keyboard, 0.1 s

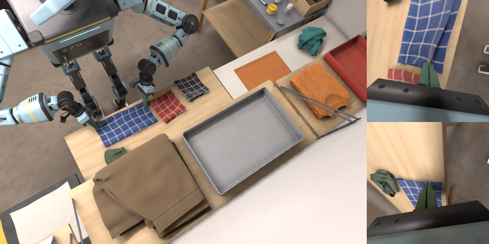R -325 1206 417, 47 84 -27, -46 49 74, 2. L -83 1204 554, -4 81 -58, -47 50 73, 2. Base. Camera 1988, 10 93 35, 99 -10 0

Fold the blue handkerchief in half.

R> a1 w1 i1 j1 x2 L> a1 w1 i1 x1
